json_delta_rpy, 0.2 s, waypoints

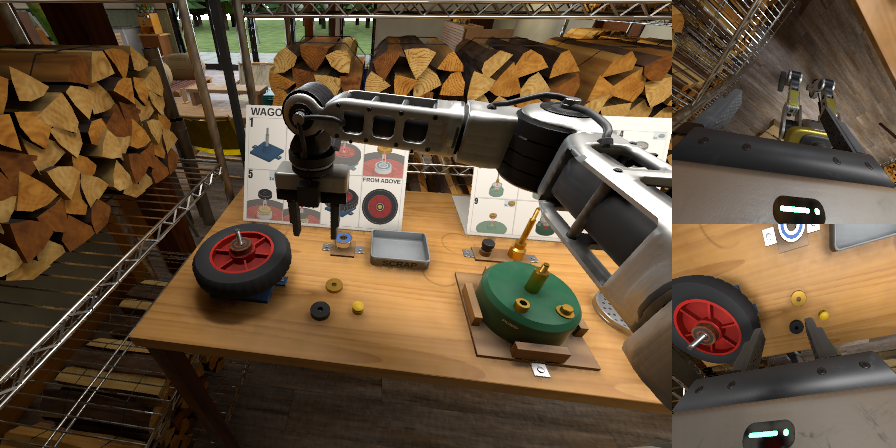R 512 -169 149, 0 1 -100, -52 -85 -1, 56. L 257 224 311, 0 0 -100, 0 -100 0, 110. Base. Head -24 37. Camera 119 -36 474, 73 -32 -60, -40 -91 0

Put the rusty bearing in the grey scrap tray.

{"right": {"position": {"x": 24.5, "y": 40.2, "z": 23.1}, "rotation": {"roll": -0.4, "pitch": 0.1, "yaw": 0.0}, "grip": 0.54}, "left": {"position": {"x": 0.2, "y": 0.3, "z": -0.1}}, "base": {"forward": 0.1, "left": 0.0, "turn_left": 0.0}}
